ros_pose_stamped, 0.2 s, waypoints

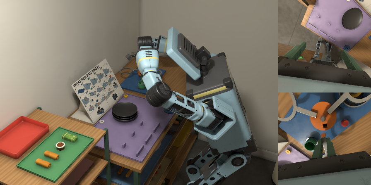R 462 -613 968, 0 1 -100, -74 -67 0, 13. L 425 76 1266, 1 0 -100, 0 -100 0, 110. Base. Camera 286 1674 2193, 9 -84 -54, -99 -10 0
right_pose: {position: {x: 0.4616, y: -0.6132, z: 0.9675}, orientation: {x: -0.914, y: 0.407, z: 0.004, w: 0.004}}
right_gripper: {position: 0.0132}
left_pose: {position: {x: 0.4252, y: 0.0759, z: 1.2665}, orientation: {x: 1.000, y: 0.000, z: 0.003, w: 0.001}}
left_gripper: {position: 0.1100}
base: {forward: 0.0000, left: 0.0000, turn_left: 0.000}

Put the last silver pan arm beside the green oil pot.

right_pose: {position: {x: 0.4701, y: -0.6364, z: 0.9625}, orientation: {x: -0.908, y: 0.419, z: 0.001, w: 0.000}}
right_gripper: {position: 0.0002}
left_pose: {position: {x: 0.4249, y: 0.0764, z: 1.2660}, orientation: {x: 1.000, y: 0.000, z: 0.002, w: 0.001}}
